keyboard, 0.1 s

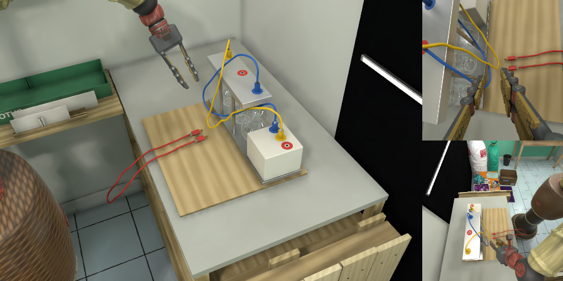R -114 733 1089, 43 85 -30, -86 29 -43, 31. Camera 1773, -4 68 73, 100 6 0

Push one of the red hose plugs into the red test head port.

> a5 f17 s9 i6 e9 j2
